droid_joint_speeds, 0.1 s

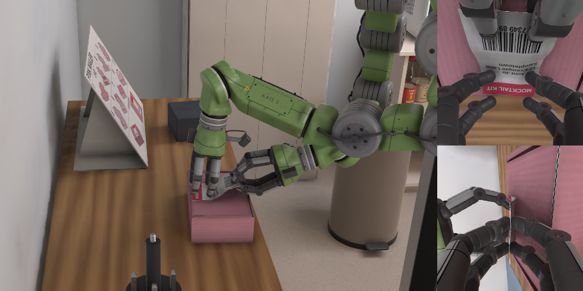R joints -62 -38 37 97 -43 -80 -82, 429 -1 100, 94 -4 -34, -34 2 -94, 0, tips 18 -5 146, 18 7 146, -18 4 147, -18 -8 146. L joints -27 -10 74 41 38 -122 -23, 510 -3 87, 14 0 -99, 2 100 0, 35, tips 19 25 147, 18 -26 147, -18 -26 147, -18 25 146. Torso joints 689. Base. Camera 625 1356 866, -10 -89 -45, -100 9 3

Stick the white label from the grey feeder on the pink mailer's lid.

[0.01, 0.00, 0.00, 0.00, 0.00, 0.01, -0.01, 1.00, 0.000, 0.000, 0.000, 0.000, 0.000, 0.000, 0.000, 0.000, 0.000, 0.000, 0.000, 0.000, 0.01, 0.01, -0.08, 0.00, -0.05, 0.10, -0.06, 0.72, 0.000, 0.000, 0.000, 0.000, 0.000, 0.000, 0.000, 0.000, 0.000, 0.000, 0.000, 0.000, 0.000, 0.000, 0.000, 0.00]
